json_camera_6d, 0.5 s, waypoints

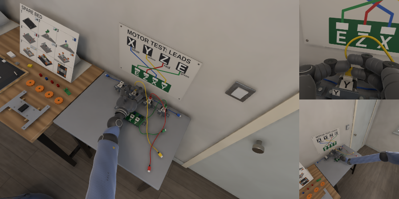R -79 -70 940, 34 -73 60, 93 35 -10, 0, tips 0 -10 157, 15 5 159, -15 15 160. Base. Camera 838, 15 -53 -83
{"arm": {"position": [-0.079, -0.070, 0.940], "rotation": [0.138, -0.593, -0.793, 0.932, 0.349, -0.100], "gripper": 0.000, "thumb": [0.000, -0.010, 0.157], "index": [0.015, 0.005, 0.159], "middle": [-0.015, 0.015, 0.160]}, "base": [0.000, 0.000, 0.000]}

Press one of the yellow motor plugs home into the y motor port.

{"arm": {"position": [-0.078, -0.069, 0.943], "rotation": [0.132, -0.599, -0.790, 0.933, 0.345, -0.106], "gripper": 0.016, "thumb": [0.000, -0.021, 0.159], "index": [0.015, 0.019, 0.160], "middle": [-0.015, 0.019, 0.160]}, "base": [0.000, 0.000, -0.001]}
